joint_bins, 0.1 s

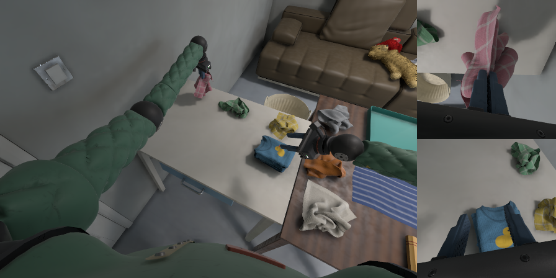R joints 42 76 -74 127 -127 20 -6, 609 -276 984, 51 61 -61, 85 -48 23, 50. L joints 57 4 -29 44 25 -83 -17, 1081 136 940, 21 -3 -98, 53 84 9, 2. Torso joints 851. Base. Head 6 53. Camera 139 2 1601, 59 6 -81, 10 -100 0

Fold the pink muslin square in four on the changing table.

128 128 128 128 128 128 128 115 127 129 128 132 128 127 129 0 128 128 128 128 128 128
